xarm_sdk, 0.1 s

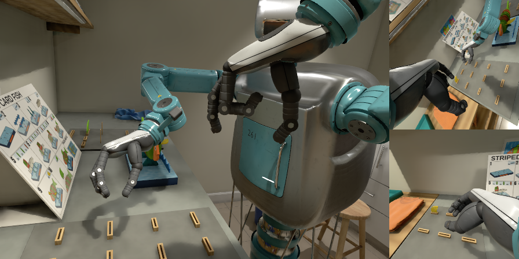R 582 70 142, 23 67 -70, 96 -28 5, 22, tips 15 28 124, 24 65 125, 7 65 125. L 452 266 316, 0 -1 -100, -77 64 0, 44, tips 15 -6 121, 15 -87 122, 6 -44 74. Base. Camera 662 505 399, -46 -84 -28, -88 46 9
right.set_servo_cartesian([582.0, 70.1, 141.6, 176.3, -45.1, 76.3])
right.set_gripper_position(197)
right.move_thumb(15.0, 27.9, 124.3)
right.move_index(23.9, 65.4, 125.4)
right.move_middle(6.7, 65.0, 124.9)
left.set_servo_cartesian([452.3, 266.1, 315.5, -179.8, -0.2, -129.8])
left.set_gripper_position(392)
left.move_thumb(14.9, -6.2, 120.7)
left.move_index(15.3, -87.4, 122.1)
left.move_middle(6.3, -43.6, 74.1)
base.move(0.0, 0.0, 0.0)

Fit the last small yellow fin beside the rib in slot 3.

right.set_servo_cartesian([580.9, 70.4, 142.4, 176.1, -45.2, 76.6])
right.move_thumb(15.3, 27.5, 124.6)
right.move_middle(6.8, 65.1, 125.0)
left.set_servo_cartesian([451.0, 266.4, 316.3, -179.8, -0.2, -129.8])
left.set_gripper_position(393)
left.move_thumb(14.8, -6.6, 120.8)
left.move_index(15.4, -87.3, 122.1)
left.move_middle(6.4, -43.6, 73.4)
base.move(39.4, -1.9, 2.9)
